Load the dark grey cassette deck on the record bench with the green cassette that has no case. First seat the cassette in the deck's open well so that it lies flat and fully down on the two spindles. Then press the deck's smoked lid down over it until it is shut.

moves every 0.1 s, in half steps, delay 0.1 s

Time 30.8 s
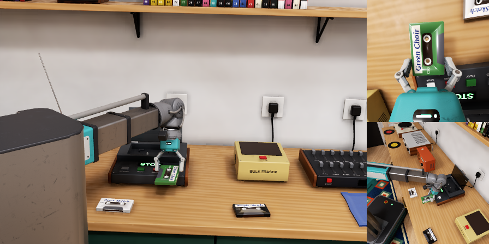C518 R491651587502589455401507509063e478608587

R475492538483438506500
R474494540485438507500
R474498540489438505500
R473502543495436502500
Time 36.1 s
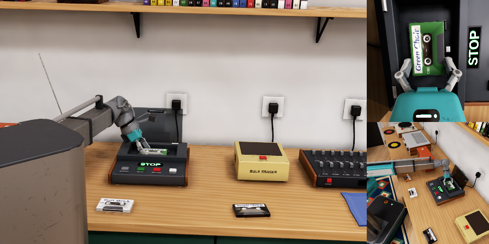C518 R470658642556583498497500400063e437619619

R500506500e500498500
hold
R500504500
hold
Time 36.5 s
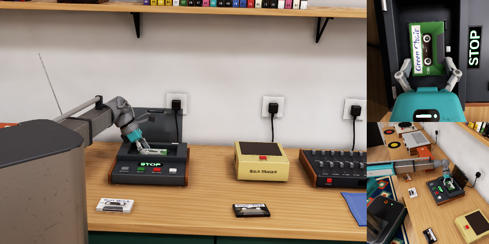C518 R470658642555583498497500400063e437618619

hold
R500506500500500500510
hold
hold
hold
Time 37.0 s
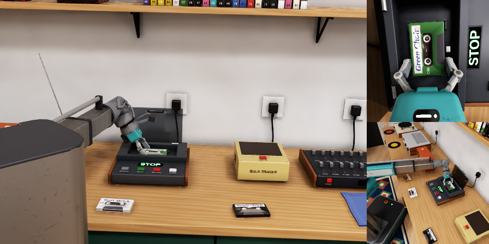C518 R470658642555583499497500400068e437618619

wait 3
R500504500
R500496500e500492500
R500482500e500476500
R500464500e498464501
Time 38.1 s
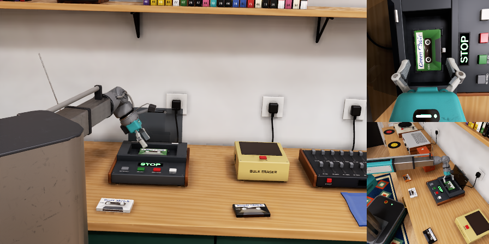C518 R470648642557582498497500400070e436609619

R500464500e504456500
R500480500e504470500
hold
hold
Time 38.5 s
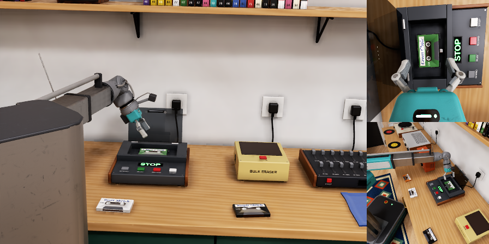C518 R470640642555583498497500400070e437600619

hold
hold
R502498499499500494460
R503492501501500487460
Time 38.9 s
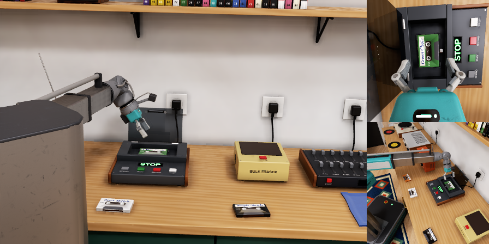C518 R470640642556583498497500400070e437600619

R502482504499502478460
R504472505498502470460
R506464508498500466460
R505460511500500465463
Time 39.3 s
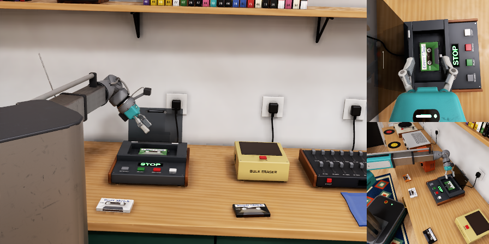C518 R471634643570571497496500400050e432600620

R506458519500500465500
R509456529500500465500
R512456552498500466500
R515462572498500470500
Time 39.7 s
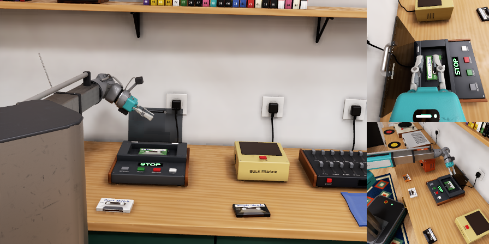C518 R473624648586551497496500400018e426600624

R518478588499500483500
R515494592501500493500
R510504575500500500500
R504510549499498503500
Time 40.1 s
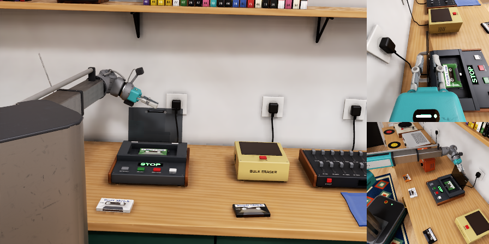C518 R476620667591541497496500400017e427600642

R502508523
R501508506501500502500
R500506500
hold
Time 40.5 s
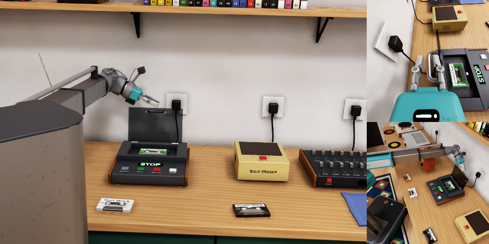C518 R476620671590543497496500400017e428600649

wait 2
R500514500501500506500
R500522500501500513500
R500528500500500515500
R500530500501500517500
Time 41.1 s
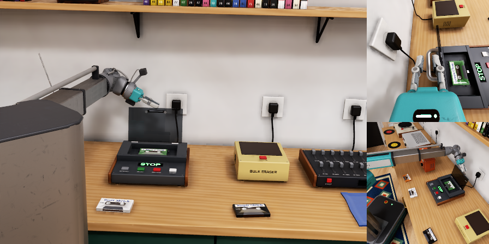C518 R476623671588548497496500400017e429600648

R500530500500500515500
R500528500500500515495
R500522500500500511500
R501514497501500506500
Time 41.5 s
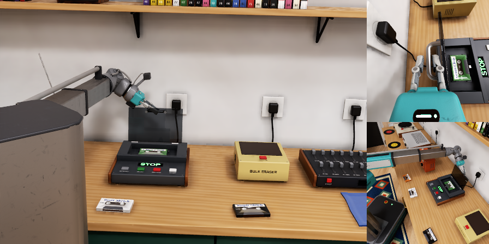C518 R476628671582558497496500400015e431600648

R500508491
R501502482501500497500
R499494468500500491500
R499490454500500489500
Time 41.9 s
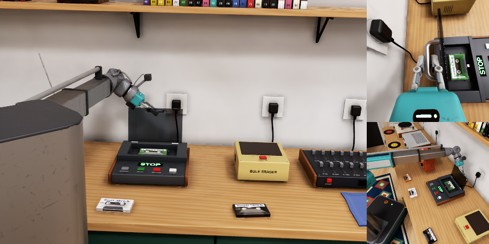C518 R476627668582558497496500400013e431600645

R499492444500500491500
R498496437501500493500
R496502434502500499500
R496512434501500506500
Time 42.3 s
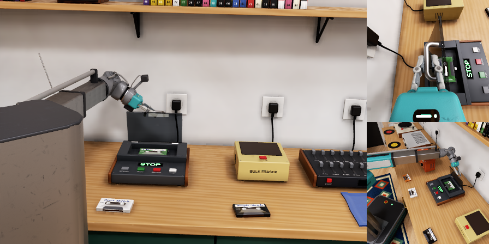C518 R476626656584554497497500400013e430600635

R498522437499500513500
R498530442499500518500
R498536446502500523500
R498538452501500526500
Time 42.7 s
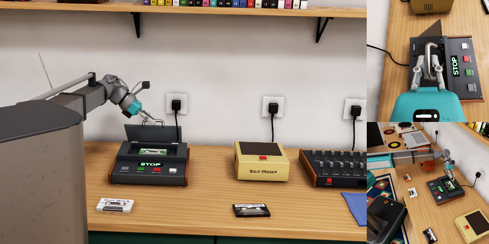C518 R475630643578563497497500400013e431600621

R499538463500500529500
R499540470501500530500
R500538476502500530500
R500536480502500528500
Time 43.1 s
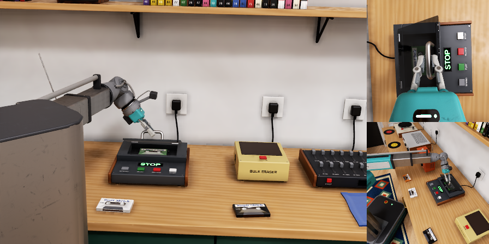C518 R475637635562578498497500400013e437600612

R500534485500500529500
R500530489502500528500
R501524493502500523500
R500520496501500522500
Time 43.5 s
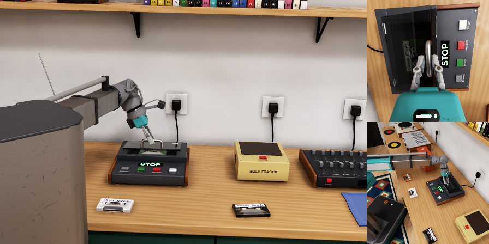C518 R475643631545590499497500400013e444600609

R500518496499500518500
R501514497500500515500
R500512500500500511500
R500510500500500509500
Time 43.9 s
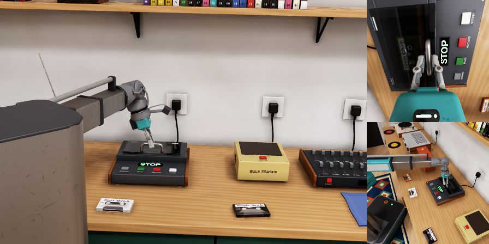C518 R475646630533595499497500400013e450600608

R500510500500500509500
R500508500501500506500
R500508500501500506500
R500508500501500506500
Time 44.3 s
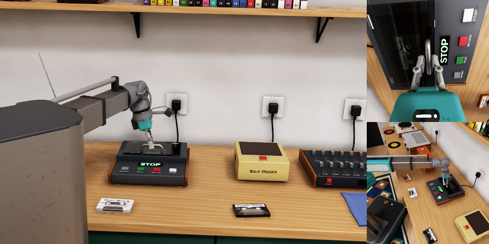C518 R475646630526596499497500400013e453600608

R502508499501500506500
R502508499501500506496
R499508498500500511500
R499510498500500515500
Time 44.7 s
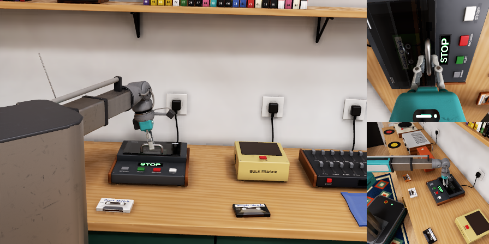C518 R475647630522598499497500400011e455600607

R500510500499500513500
hold
R500506500500500500497
hold
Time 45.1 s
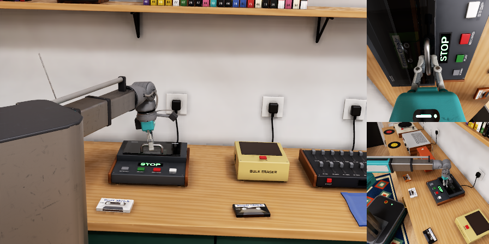C518 R475648630515599499497500400010e458600608

hold
hold
R500504500501500497540
R500504500499500492540
R500500500500500485540
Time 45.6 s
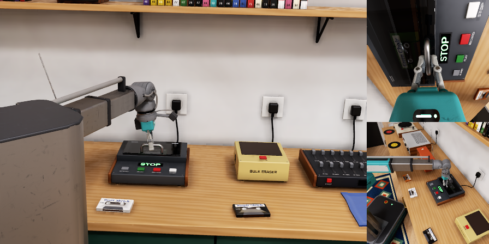C518 R475648630516599500497500400010e457600607

R500496500499500478540
R497492499498500472540
R497488499499500470539
R498484495499500468500
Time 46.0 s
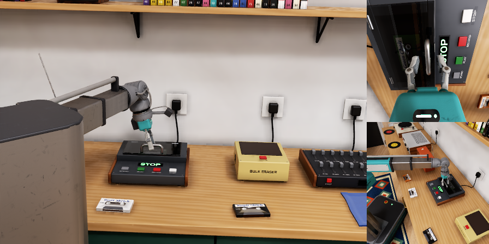C518 R475646630531595499497500400040e451600607

R497482493499500468500
R494478476499500468500
R492478458499500470500
R487482433500500476500
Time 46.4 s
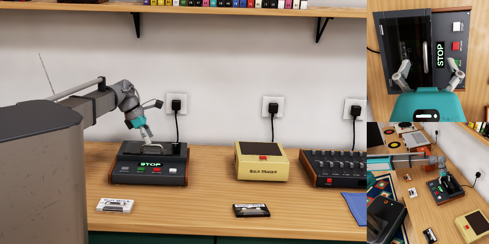C518 R474641627553585498497500400070e441600605

R485490417500500485500
R485496413499500492500
R488498420499500494500
R493502440
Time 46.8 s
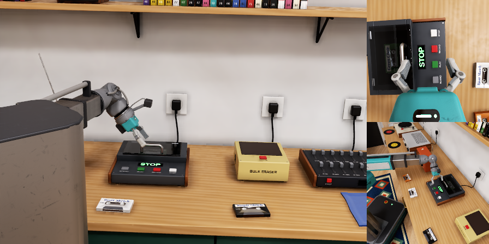C518 R471637611563577498497500400070e433600588

R495504460
R498506481
hold
hold
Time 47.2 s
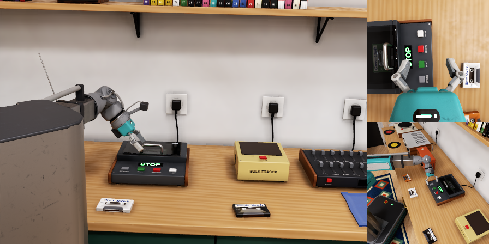C518 R470637601564576498497500400070e431600578

hold
hold
hold
hold
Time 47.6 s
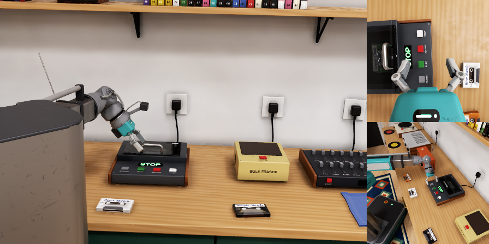C518 R470637601564576498497500400070e431600578

hold
hold
hold
hold
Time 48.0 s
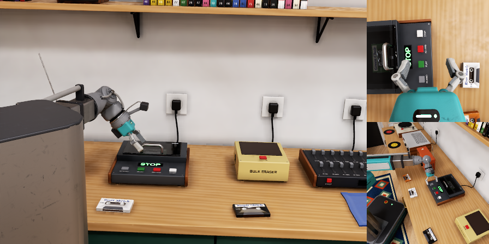C518 R470637601564576498497500400070e431600578

done
